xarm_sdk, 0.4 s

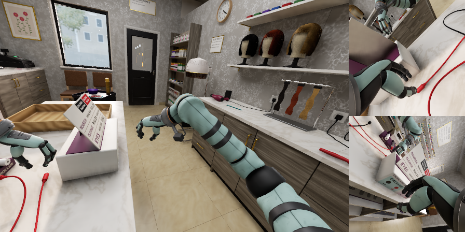R 657 -114 1024, 37 8 -92, 44 86 25, 24, tips 13 21 105, 20 57 105, 5 58 105. L 666 210 961, 1 -1 -100, -16 99 -1, 24, tips 13 -21 104, 20 -57 105, 5 -58 105. Base. Camera 236 -35 1281, 86 -37 -36, -36 -93 10
right.set_servo_cartesian([657.0, -114.1, 1023.8, 164.9, 16.8, 148.8])
right.set_gripper_position(253)
right.move_thumb(12.5, 21.0, 104.6)
right.move_index(20.3, 57.4, 105.1)
right.move_middle(5.2, 57.8, 105.2)
left.set_servo_cartesian([666.4, 210.3, 961.0, -179.5, 0.6, -170.9])
left.set_gripper_position(249)
left.move_thumb(12.5, -21.1, 104.4)
left.move_index(19.7, -57.0, 104.9)
left.move_middle(5.3, -57.6, 105.1)
base.move(0.0, 0.0, 0.0)

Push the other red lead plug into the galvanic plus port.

right.set_servo_cartesian([656.0, -113.5, 1024.6, 164.8, 16.8, 148.8])
right.set_gripper_position(254)
right.move_thumb(12.6, 20.7, 104.2)
right.move_index(20.2, 58.3, 105.7)
right.move_middle(5.1, 57.8, 105.1)
left.set_servo_cartesian([670.1, 208.3, 961.6, -180.2, 0.2, -170.8])
left.set_gripper_position(254)
left.move_thumb(12.5, -20.8, 104.4)
left.move_index(19.6, -57.2, 104.9)
left.move_middle(5.3, -57.8, 105.2)
base.move(0.1, -0.1, 0.0)
